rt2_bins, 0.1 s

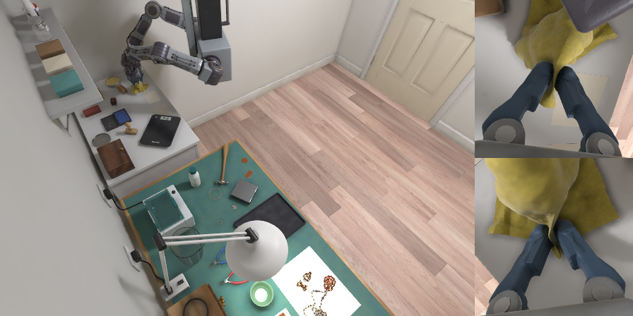R 455 -135 80, 4 48 -88, 100 -9 0, 2. L 462 -52 144, 4 -25 -97, -99 -17 0, 2. Base. Camera 214 1382 1182, -15 -57 -81, -97 26 -1

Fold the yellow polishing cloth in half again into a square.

0 129 126 134 119 129 133 251 129 128 129 128 128 128 235 128 128 128
